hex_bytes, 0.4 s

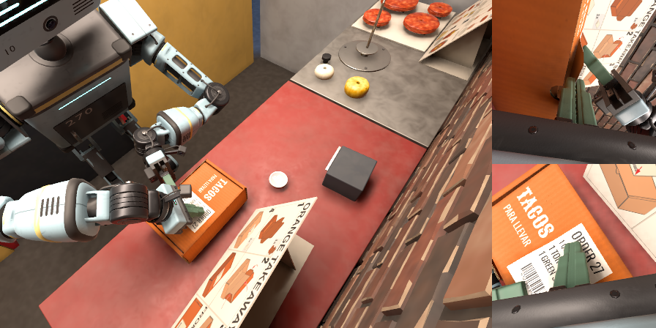R -160 646 269, 47 84 26, 49 0 -87, 0. L -228 651 324, 56 10 -82, 8 -99 -7, 0. Base. Camera 1543, -4 84 54, 100 5 0

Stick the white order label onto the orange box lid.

800800800800800800FFF80882D7C9800800800E3B800800800
